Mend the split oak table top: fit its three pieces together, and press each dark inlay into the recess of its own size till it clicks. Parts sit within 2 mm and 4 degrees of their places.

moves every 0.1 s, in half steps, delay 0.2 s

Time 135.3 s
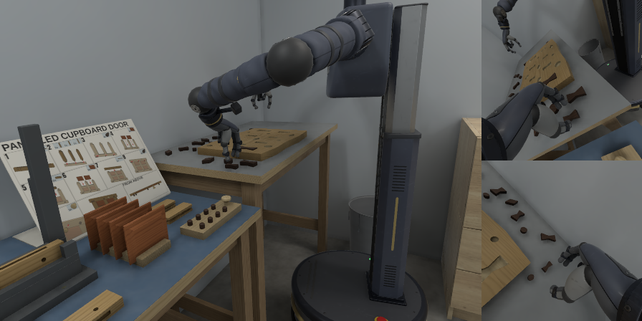C516 R527543651500600500405500530050t515514624i523580625m506579625r490540566l479539560e628482663 L490565489503600506451507413031t515477625i523430626m506430625r490460566l479461560e526498412

L497534499t500492500i500512500m500511500
L497536499i500509500m500512500
L500528500t500494499i500507499m500506499
L500514500t500494499i500503499m500503499
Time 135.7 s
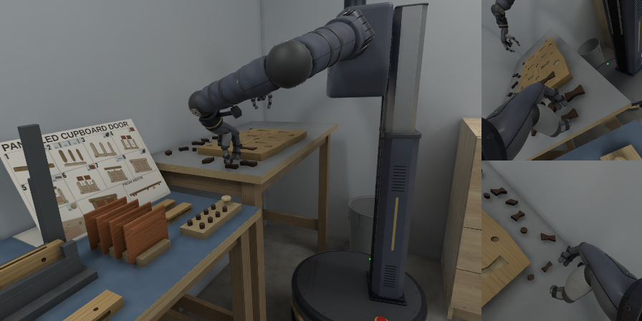C516 R527543650500600500405500530050t515514624i523580625m506579625r490540566l479539560e628482663 L490569489503600506451507413023t515472625i523435626m506434626r490460566l479461560e526500413

L500504500t501496499i500503499r500500499l500500499
Lt501493498i499505499m500504499r500500497l500500498
Lt501489496i499507498m499506498l501500497
Lr500500497
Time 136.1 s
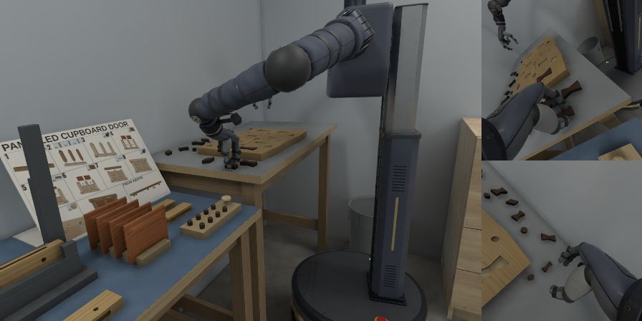C516 R527543650500600500404500530050t515514624i523580625m506579625r490540566l479539560e628482663 L490572488503600506451507413010t515467624i524441625m506441625r490460566l478461560e526501414

Lt501489497i499507498m500506498r500500497l501499497
Lr500500497
Li499506498r500500497l500500498
L500496500t501488496r500500497l500500498
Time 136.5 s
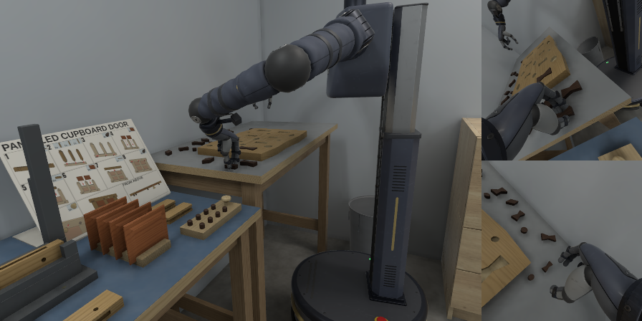C516 R527543650500600500404500530050t515514624i523580625m506579625r490540566l479539560e628482663 L490572489503600506451507413008t515466624i523443625m506443625r490460562l479461556e526501414

L500480500
L499460506r500499497l500499498
L496450531
L492450560e470492524
